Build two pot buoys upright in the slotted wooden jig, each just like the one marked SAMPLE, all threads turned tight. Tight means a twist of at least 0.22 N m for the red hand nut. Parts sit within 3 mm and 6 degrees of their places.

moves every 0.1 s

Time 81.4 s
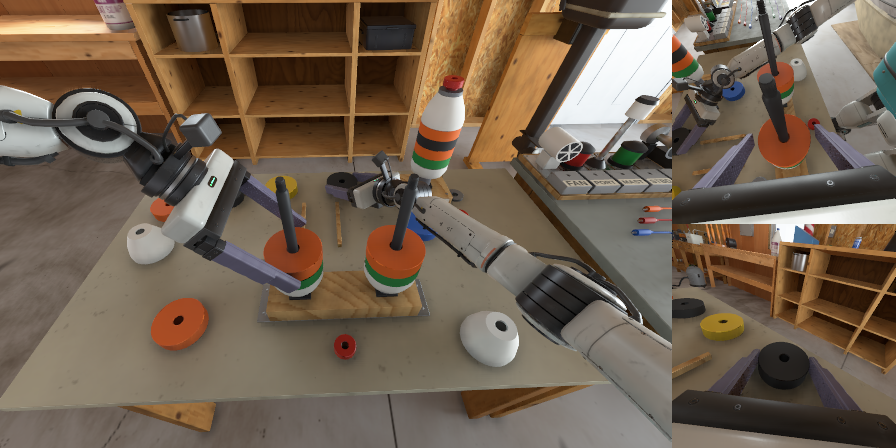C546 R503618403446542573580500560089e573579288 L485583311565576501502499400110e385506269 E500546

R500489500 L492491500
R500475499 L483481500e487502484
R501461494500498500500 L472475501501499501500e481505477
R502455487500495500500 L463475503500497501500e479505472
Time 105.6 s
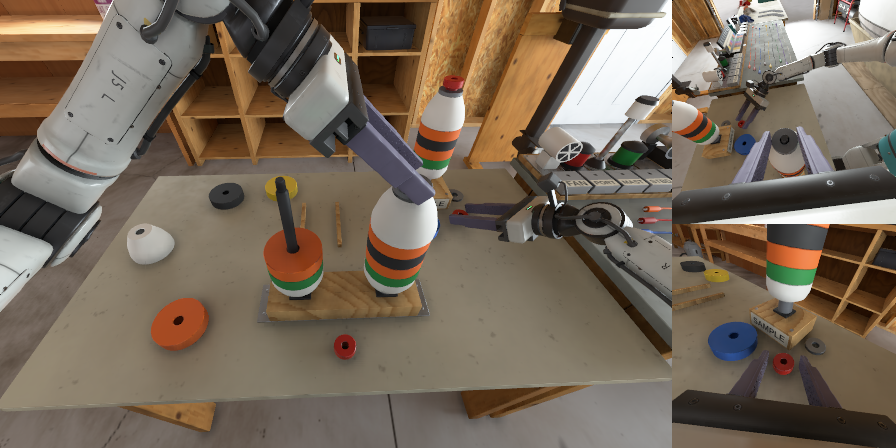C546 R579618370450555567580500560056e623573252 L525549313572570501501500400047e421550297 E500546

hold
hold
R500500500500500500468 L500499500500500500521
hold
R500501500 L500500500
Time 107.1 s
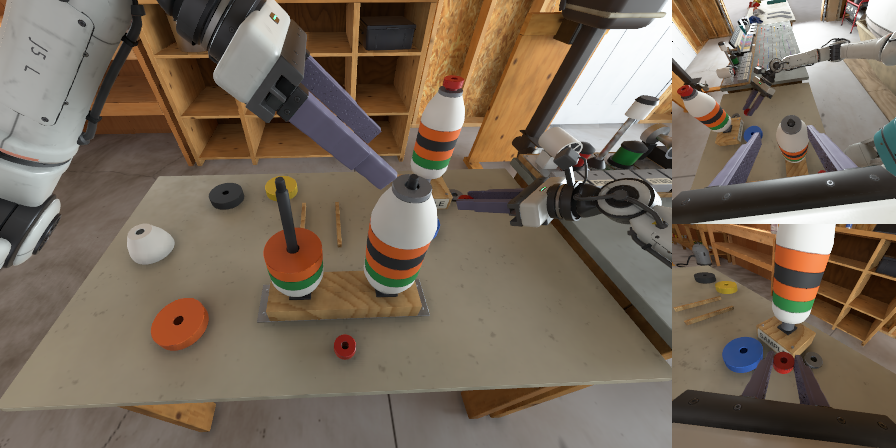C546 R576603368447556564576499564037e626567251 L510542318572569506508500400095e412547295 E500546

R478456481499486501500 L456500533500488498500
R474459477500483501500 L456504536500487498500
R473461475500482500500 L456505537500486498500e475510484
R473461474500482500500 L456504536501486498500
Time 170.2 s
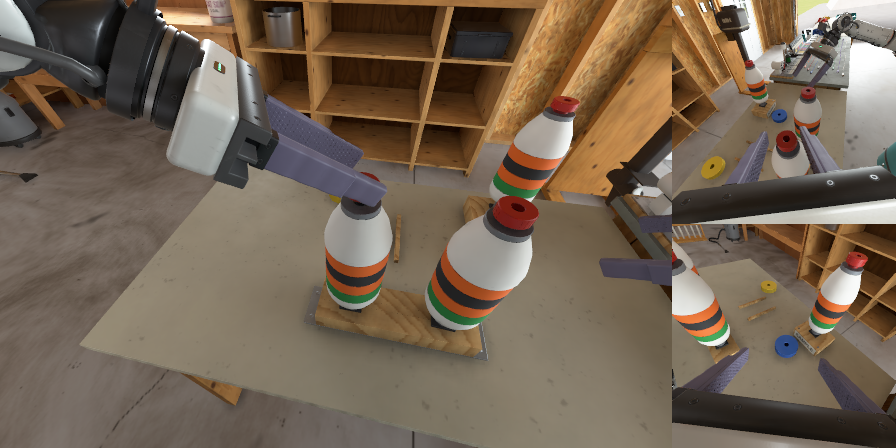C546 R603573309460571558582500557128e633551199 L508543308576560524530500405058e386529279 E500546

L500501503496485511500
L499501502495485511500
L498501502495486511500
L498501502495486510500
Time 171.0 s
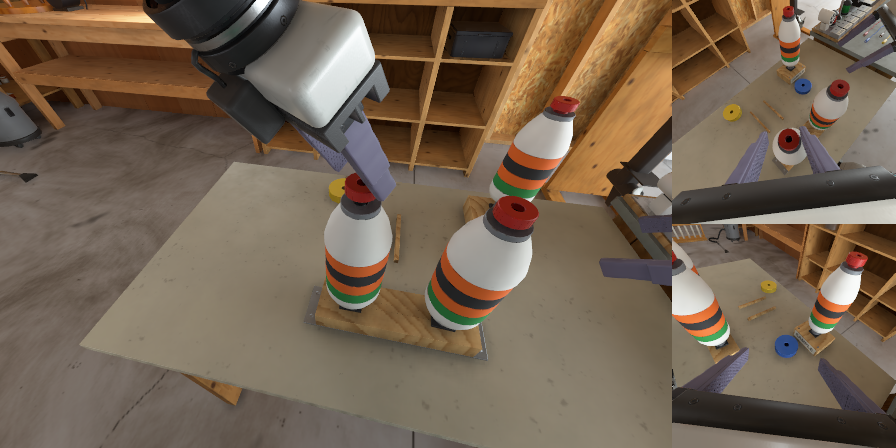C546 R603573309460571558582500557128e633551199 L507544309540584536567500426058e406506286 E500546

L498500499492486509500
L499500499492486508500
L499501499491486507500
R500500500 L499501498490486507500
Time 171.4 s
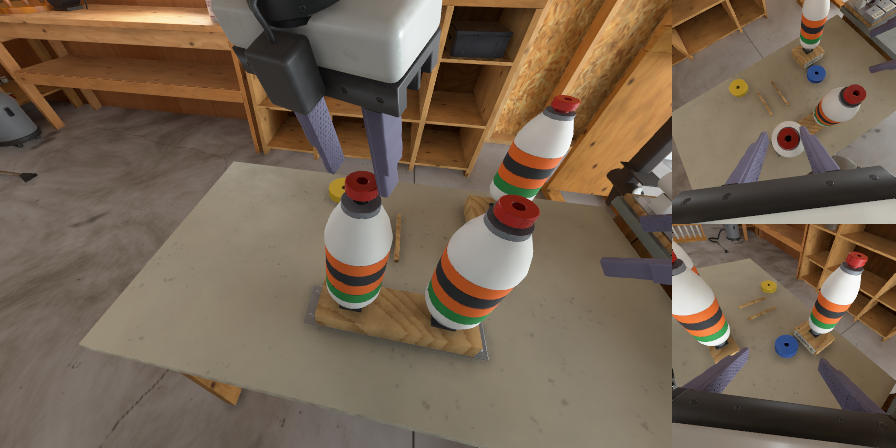C546 R603573309460571558582500557128e633551199 L507544308522593531582500442058e417498287 E500546

L499500498490486506500
L500500498490486506500
L500500498490486506500
L500501498490486505500
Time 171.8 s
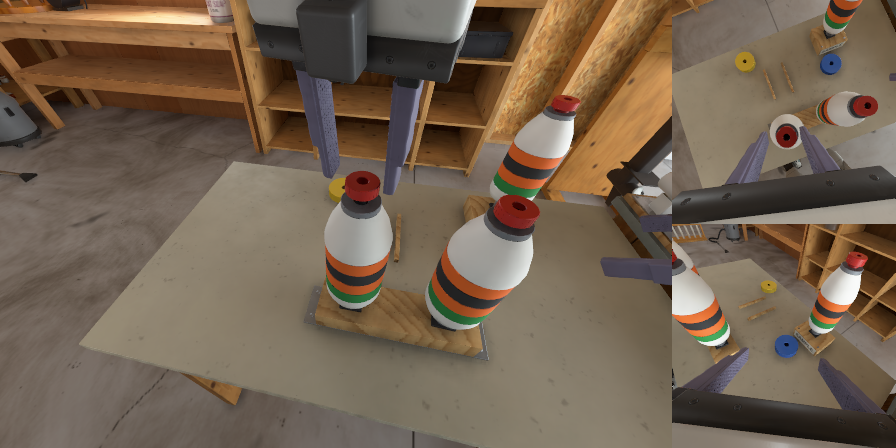C546 R603573309460571558582500557128e633551199 L506544308508598519592500461058e427495288 E500546

L501501497489486504500
L501503497489487503500
L501507498490488503500
L500507498492490502500
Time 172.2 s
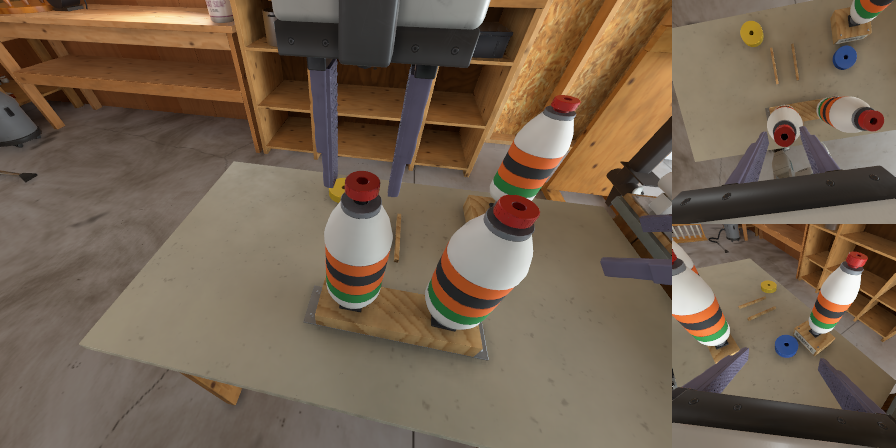C546 R603573309460571558582500557128e633551199 L507546306501600504598500480058e434495289 E500546

L501505498495493501500
L500504499497496500500
L500502500
hold
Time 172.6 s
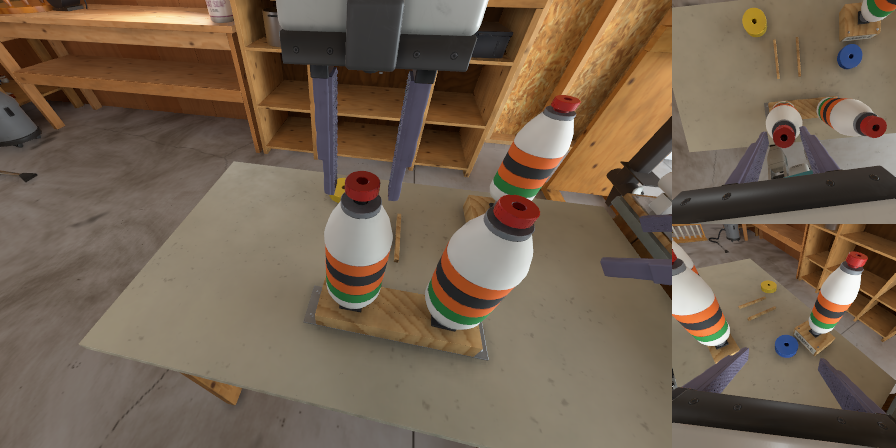C546 R603573309460571558582500557128e633551199 L507547306500600500599500485058e435496290 E500546

L500500500500500500466
hold
hold
hold
hold
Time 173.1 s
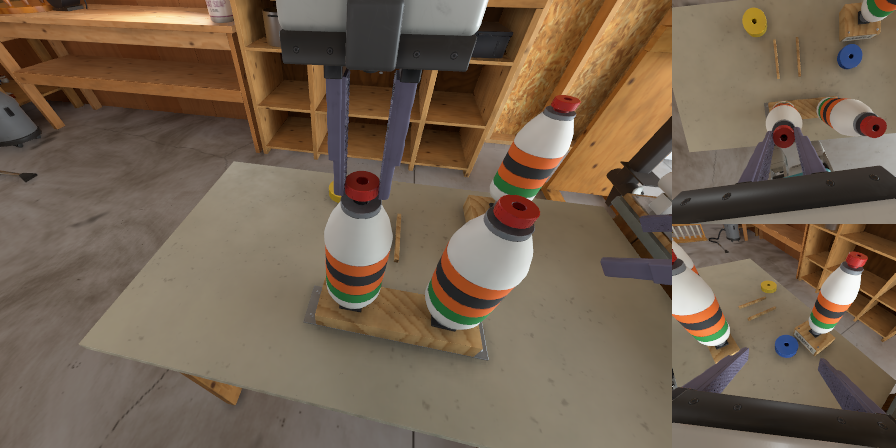C546 R603573309460571558582500557128e633551199 L507547306500600500599500485037e435496290 E500546

hold
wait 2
L500500500500522500500
L500501500500545500500
L500501500500553500500e501502501
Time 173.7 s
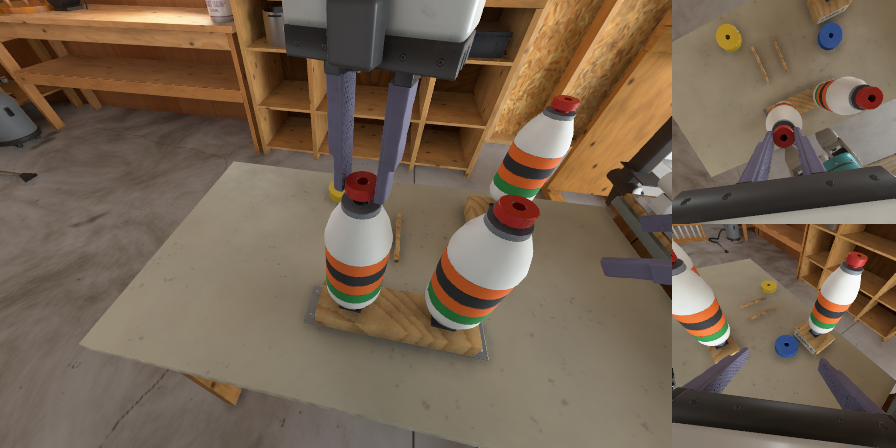C546 R603573309460571558582500557128e633551199 L507547306500600500584500445037e436499291 E500546

L500501500500553500500
L500501500501554500500e500497499
L500501500500554500500
L500501500500553500500e500499500
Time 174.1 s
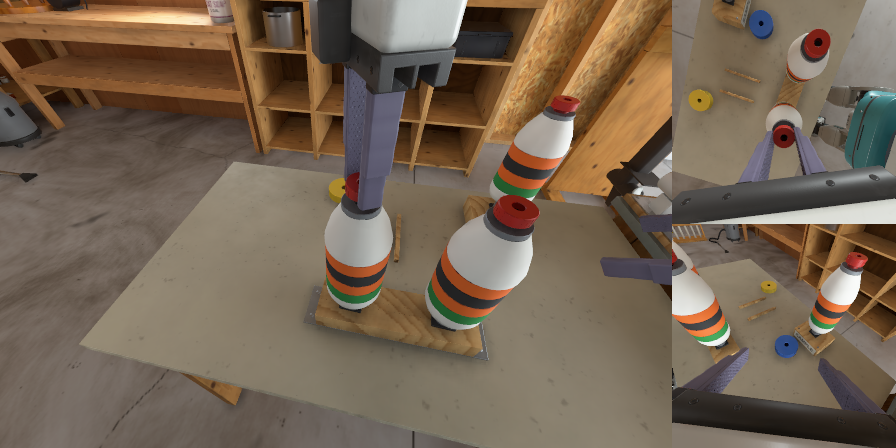C546 R603573309460571558582500557128e633551199 L507547306500600500518500402037e436499291 E500546

L500501500500553500500e500499499
L500501500500554500500e500498499
L500501500500554500500e500500500
L500501500500554500500e500502501
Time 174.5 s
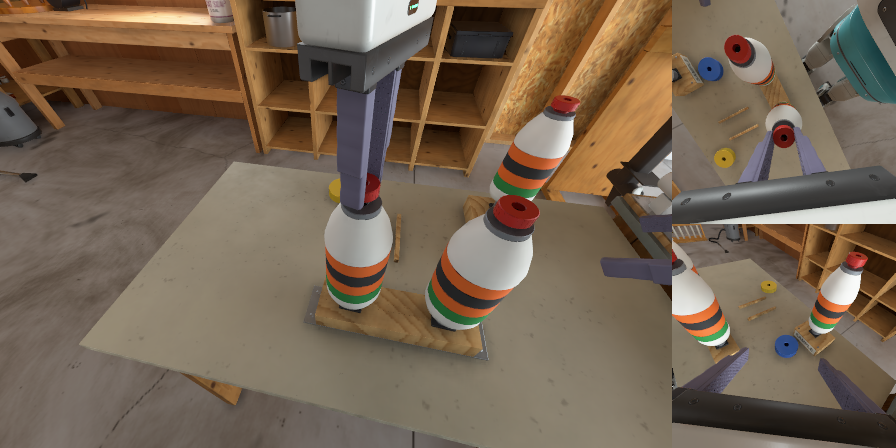C546 R603573309460571558582500557128e633551199 L507547306500600500442500419037e436498291 E500546

L500501500500554500500e500501500
L500501500500553500500
L500501500500553500500e500500500
L500501500500554500500
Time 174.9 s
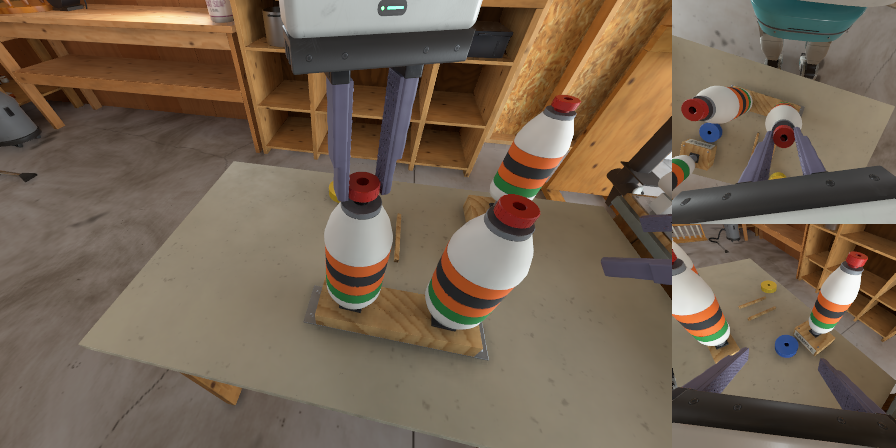C546 R603573309460571558582500557128e633551199 L507547306500600500401500486037e436498291 E500546

L500501500500554500500e499498499
L500501500500554500500
L500501500500553500500e500506503
L500501500500553500500
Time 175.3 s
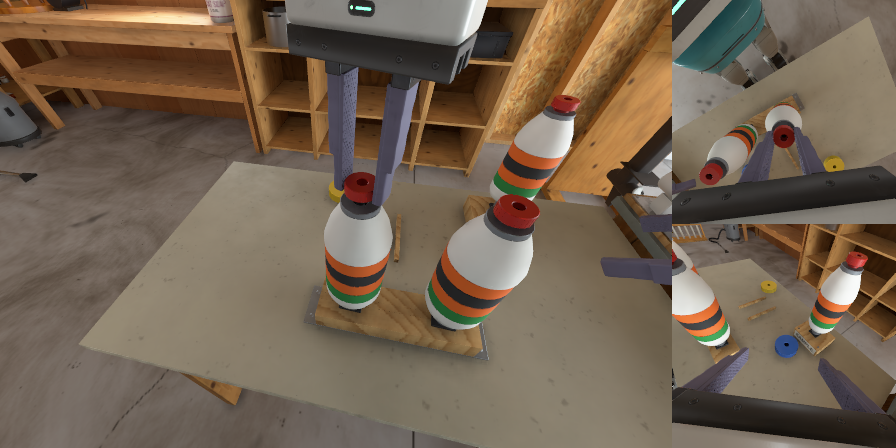C546 R603573309460571558582500557128e633551199 L507547306500600500421500562037e436500292 E500546

L500501500500550500500
L500501500500532500500
hold
hold
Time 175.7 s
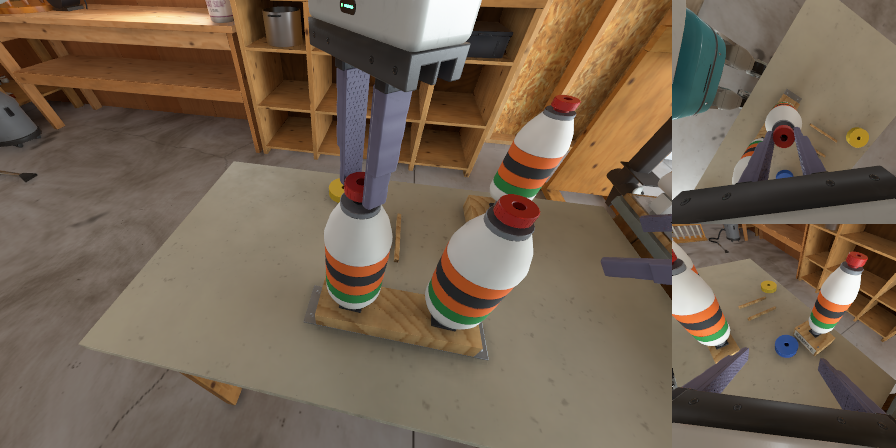C546 R603573309460571558582500557128e633551199 L507547306500600500450500587037e436503293 E500546

hold
L500501500500499500511
L500501500500497500500
L500501500500493500500
L500501500500487500500
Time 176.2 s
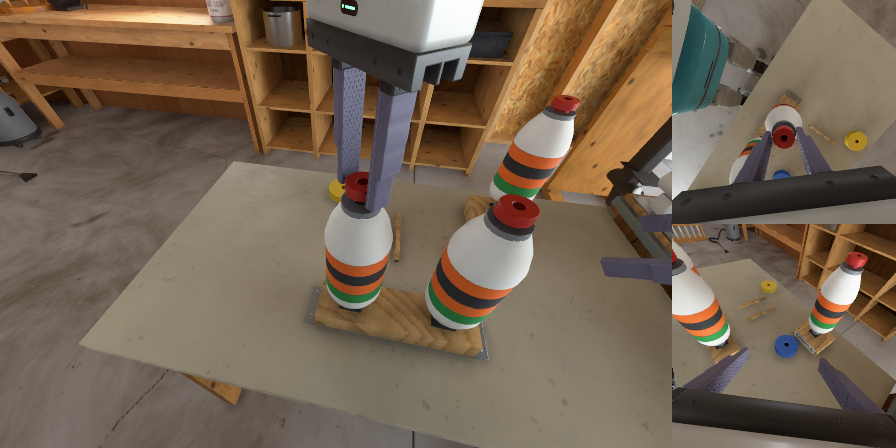C546 R603573309460571558582500557128e633551199 L507548306500600500444500583048e436503293 E500546

L500501500500472500500e497489494
L500500500500456500500e496477488
L500499500500448500500
L500499500500447499500e498484490
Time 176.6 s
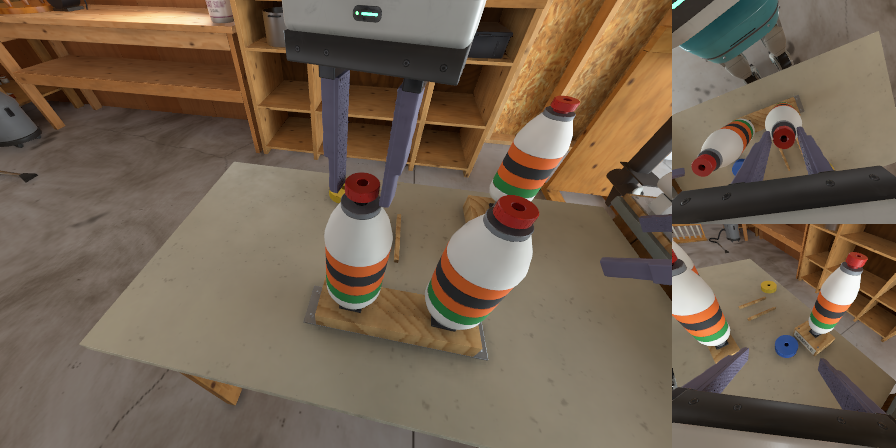C546 R603573309460571558582500557128e633551199 L507548306500600500405500532048e436496290 E500546

L500500500500447499500
L500499500500447500500
L501499500500447500500e501486490
L501500500500447500500
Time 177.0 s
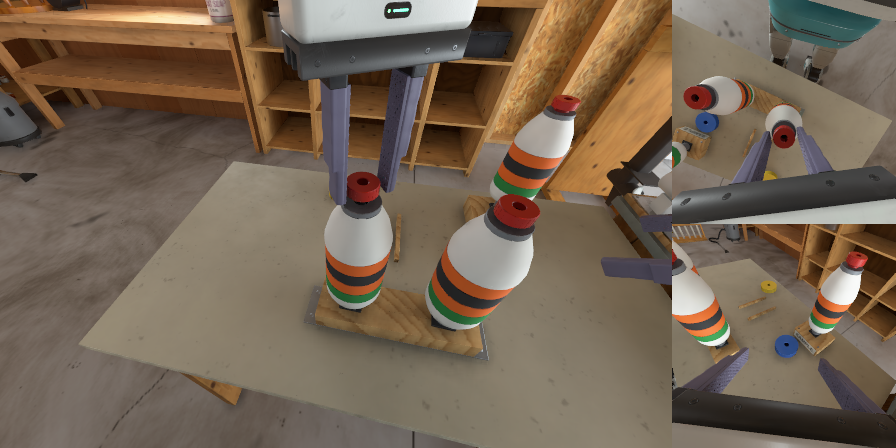C546 R603573309460571558582500557128e633551199 L507548306500600500411500454048e436490285 E500546

L500500499500447500500
L500500500500447499500e501486489
L500500500500447499500
L500500500500447500500
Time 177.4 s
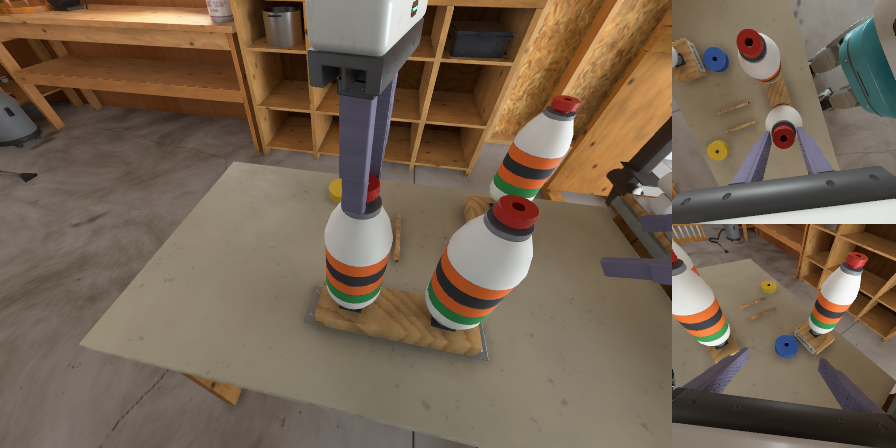C546 R603573309460571558582500557128e633551199 L507548306500600500462500407048e436484281 E500546

L500500500500447500500
L500500500500447500500
L500500500500448500500
L500500500500448500500
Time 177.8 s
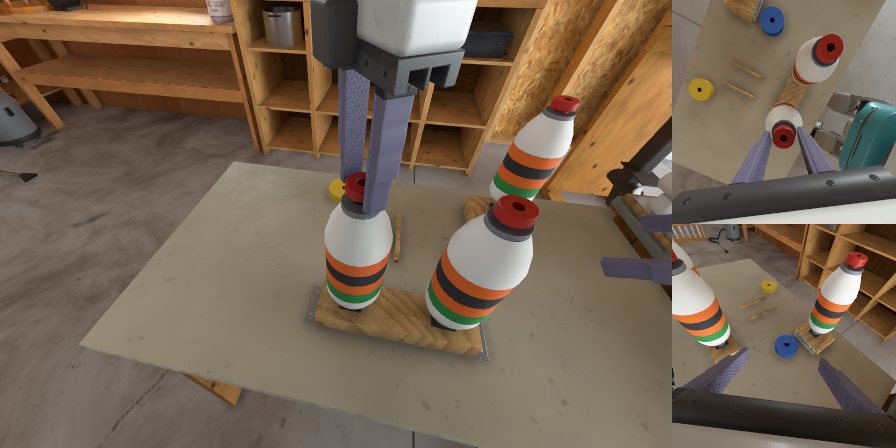C546 R603573309460571558582500557128e633551199 L507548306500600500549500413048e438479276 E500546

L500500500500447500500
L500500500500447500500e508486483
L500500500501447500500
L500500500501447500500
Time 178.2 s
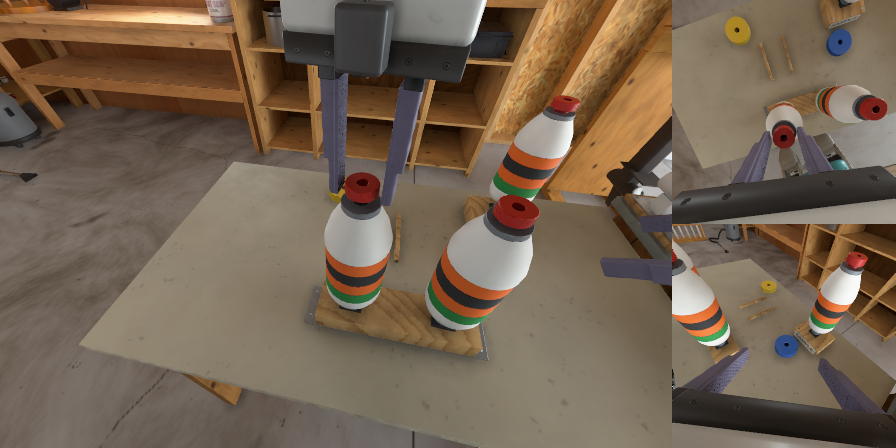C546 R603573309460571558582500557128e633551199 L507548306500600500594500465048e442474269 E500546

L500500500500447500500
L500499500500447500500e505496493
L500500500500448500500e500500499
L500500500500448499500e500499498
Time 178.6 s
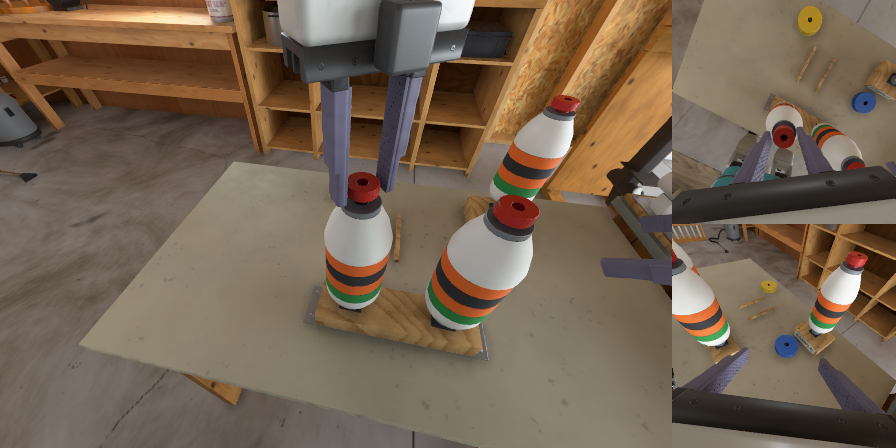C546 R603573309460571558582500557128e633551199 L507548306500600500586500551048e444471266 E500546

L500500500500447500500e500499499
L500500500500447500500e500500500
L500500501500447500500e500501501
L500500500500447500477
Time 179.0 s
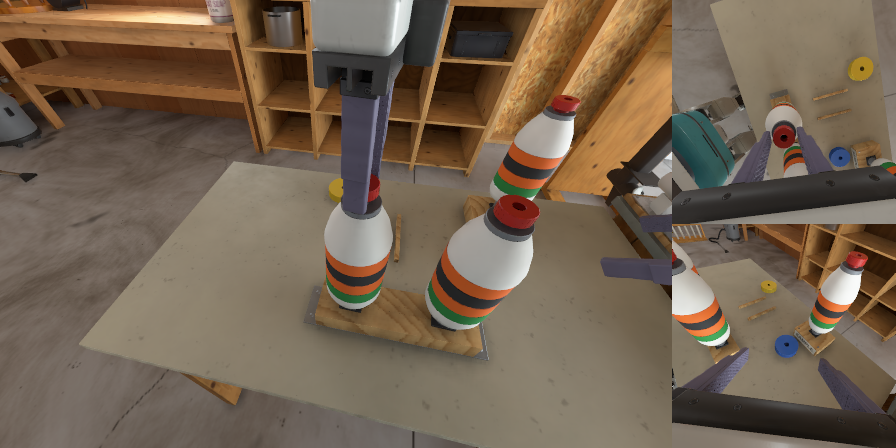C546 R603573309460571558582500557128e633551199 L507548306500600500523500597048e444471265 E500546

L500500500500447500500
L500500499500451500500
L500500500500469500500
hold
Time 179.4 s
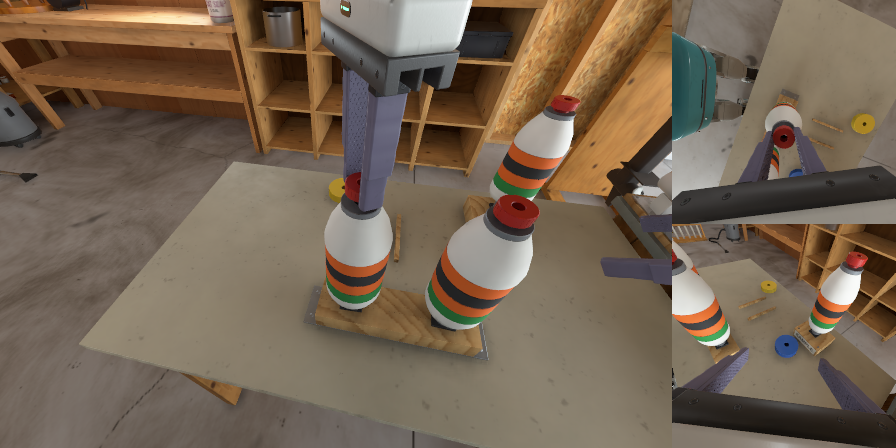C546 R603573309460571558582500557128e633551199 L507548306500600500466500594037e449468260 E500546

hold
hold
L500500500500500500500
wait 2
L500500500500523500500
L500500500500545500500
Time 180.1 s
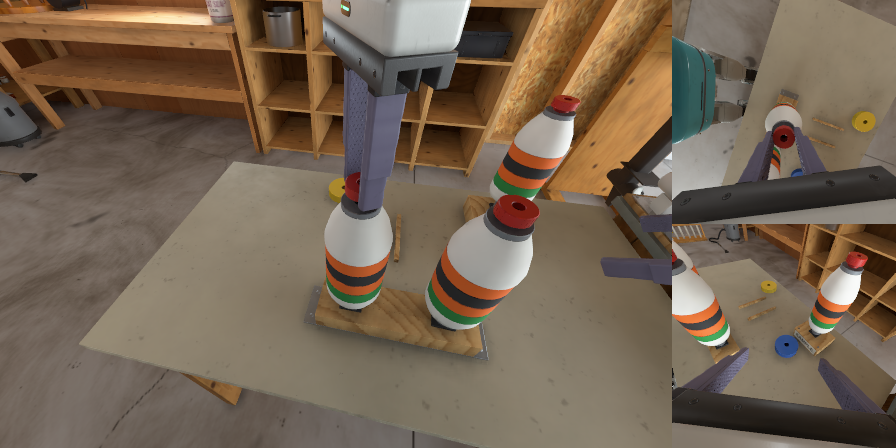C546 R603573309460571558582500557128e633551199 L507548306500600500479500598037e448469261 E500546

L500500500500553500500
L500500500500554500500
L500500500500554500500
L500500500500554500500
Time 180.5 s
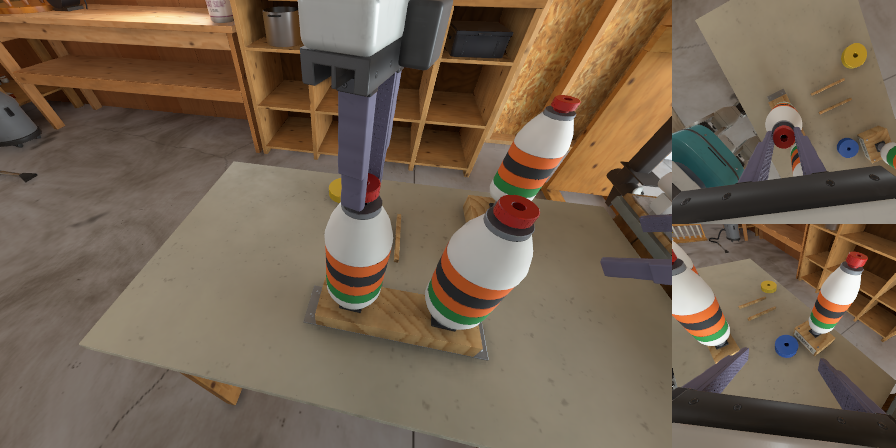C546 R603573309460571558582500557128e633551199 L507548306500600500556500583037e442474269 E500546

L500500500500554500500
L500500500500553500500
L500500500500553500500e494512513
L500500500500554500500
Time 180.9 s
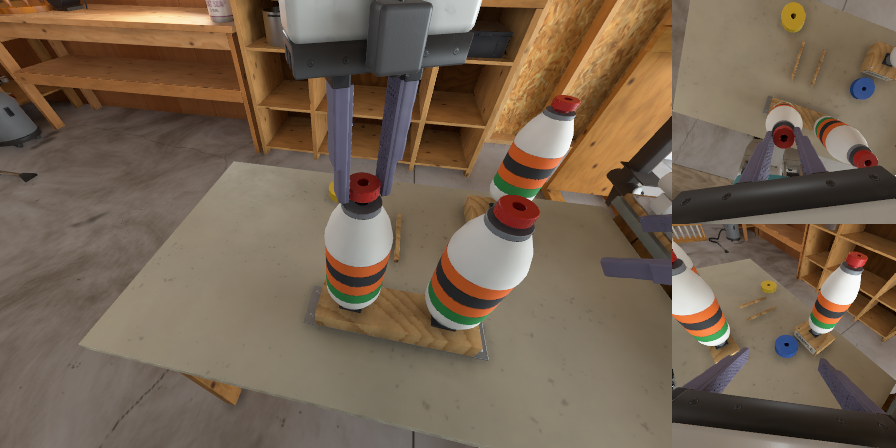C546 R603573309460571558582500557128e633551199 L507548306500600500599500516037e438480276 E500546

L500500500500554500500
L500500500500554500500
L500500500500554500500
L500500500500554500500e498512510
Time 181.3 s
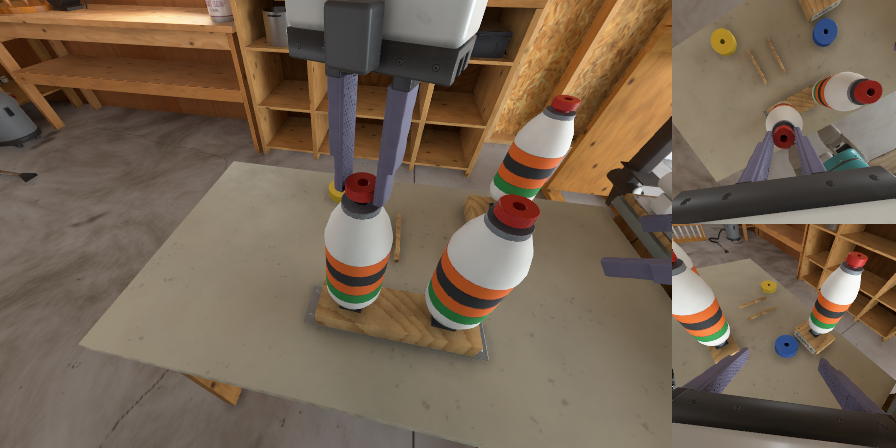C546 R603573309460571558582500557128e633551199 L507548306500600500579500439037e436486283 E500546

L500500500500554500500
L500500500501554500500
L500500500501554500500
L500500500500553500500
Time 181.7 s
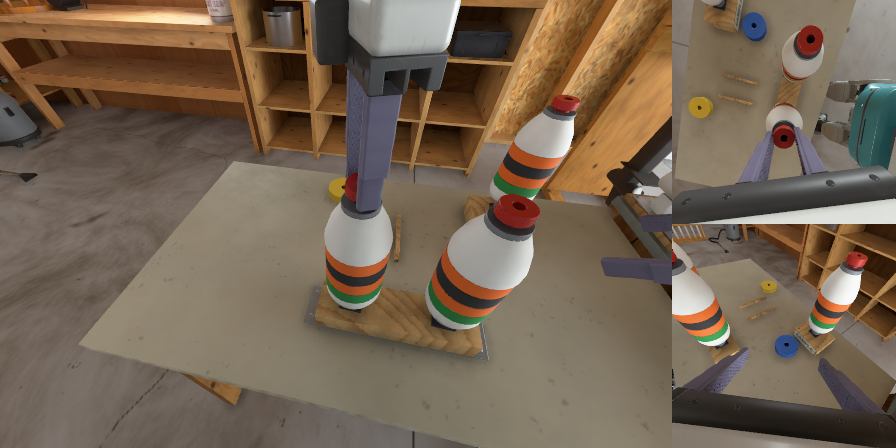C546 R603573309460571558582500557128e633551199 L507548306500600500510500401037e435492287 E500546

L500500500500553500500e501511508
L500500500501554500500
L500500500501555500500
L500500500500554500500
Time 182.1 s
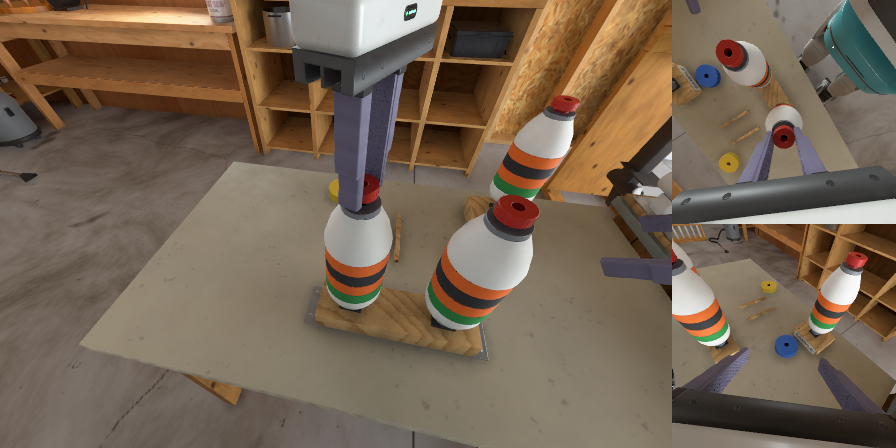C546 R603573309460571558582500557128e633551199 L507548306500600500435500424037e435498291 E500546

L500500500500554500500e501502501
L500500500501554500500e500498499
L500500500501554500500e499497498
L500500500500554500500e500500500
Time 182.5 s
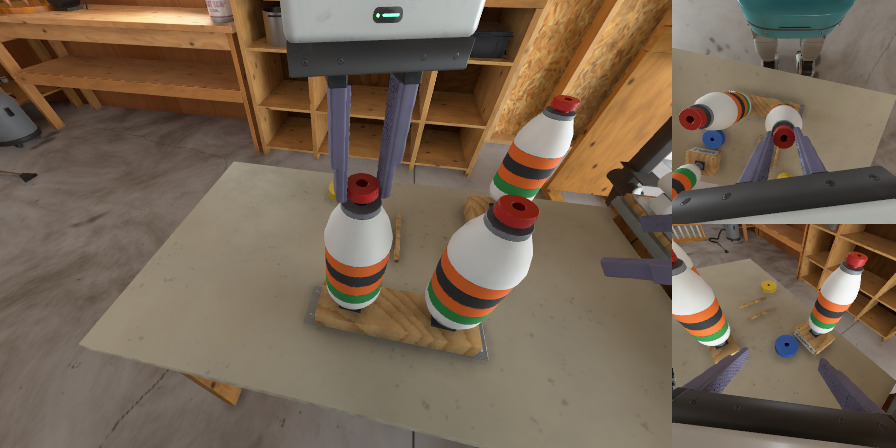C546 R603573309460571558582500557128e633551199 L507548306500600500400500495037e436499291 E500546

L500500500500554500500e500500500
L500500500500554500500e500500500
L500500500500554500500
L500500500500550500500
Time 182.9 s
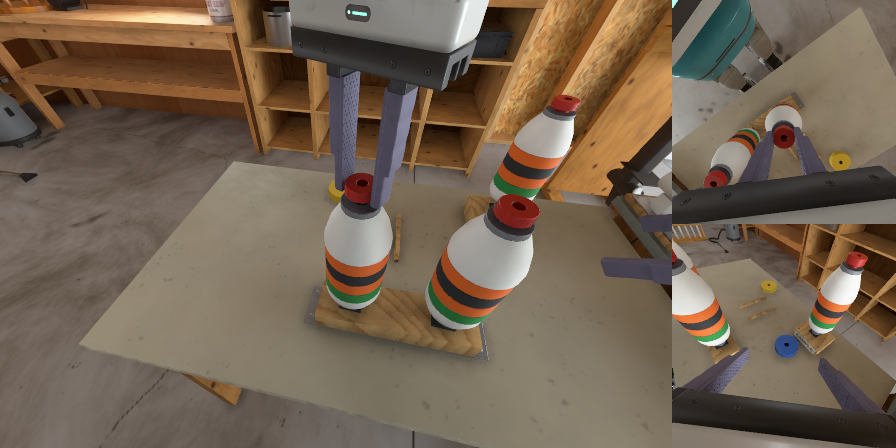C546 R603573309460571558582500557128e633551199 L507548306500600500421500562037e436500292 E500546

L500500500500531500500
L500500500500511500500
L500500500500502500500
hold
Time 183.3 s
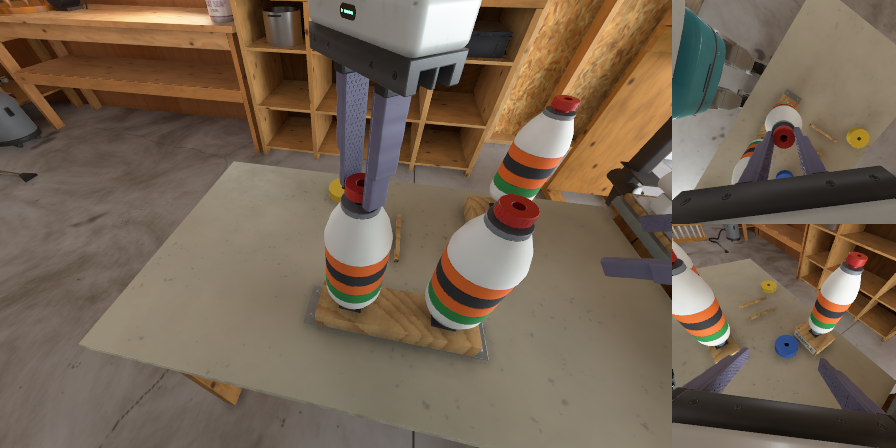C546 R603573309460571558582500557128e633551199 L507548306500600500450500587037e436502293 E500546

L500500500500500500510
L500500500500499500500
L500500500500497500500
L500500500500494500500
L500500500500488500500
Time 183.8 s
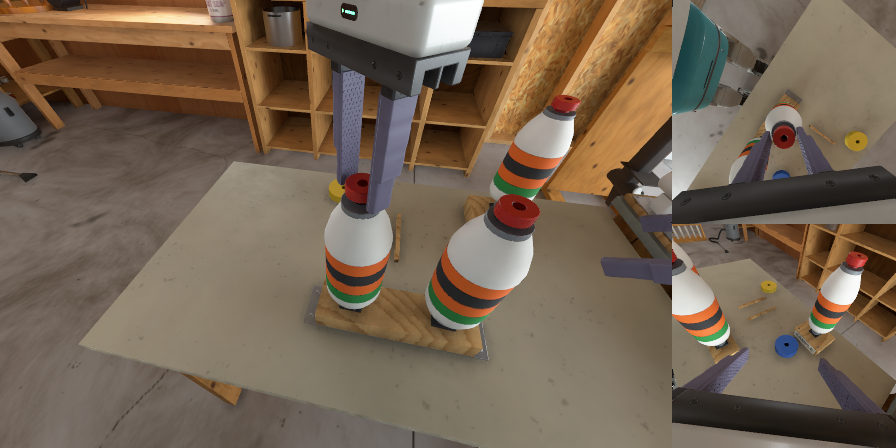C546 R603573309460571558582500557128e633551199 L507548306500600500444500583047e436502293 E500546

L500500500500472500500e498491495
L500500500500456500500
L500500500500448500500
L500500500500447500500
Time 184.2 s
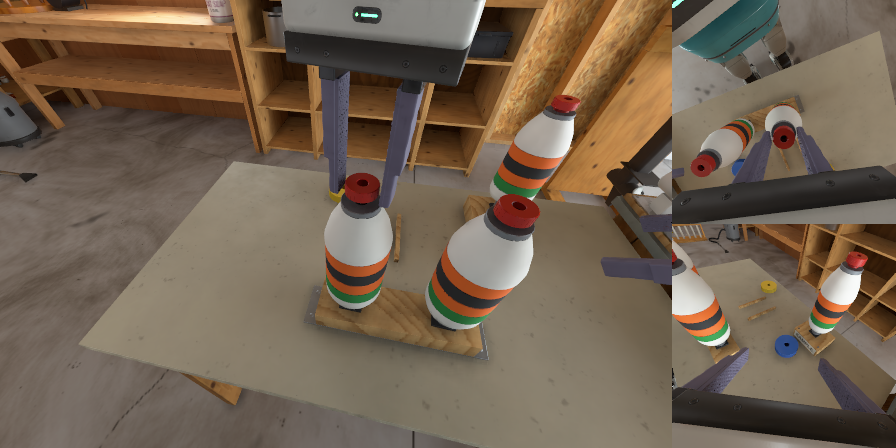C546 R603573309460571558582500557128e633551199 L507548306500600500405500531047e436498291 E500546

L500500500500447499500e498486492
L500499500500447499500
L500499499500447500500
L501500500500447500500e501486490
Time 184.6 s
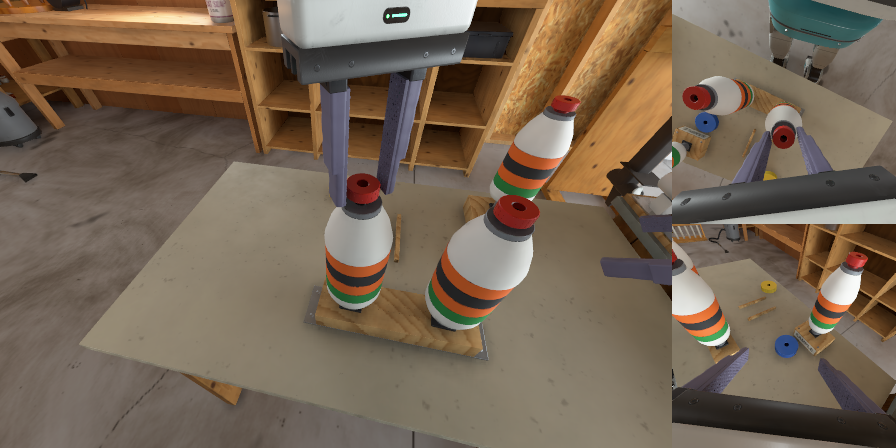C546 R603573309460571558582500557128e633551199 L507548306500600500411500454047e435492287 E500546

L500500500500447500500
L500500500500447500500
L500500500500447499500e502487489
L500500500500447499500
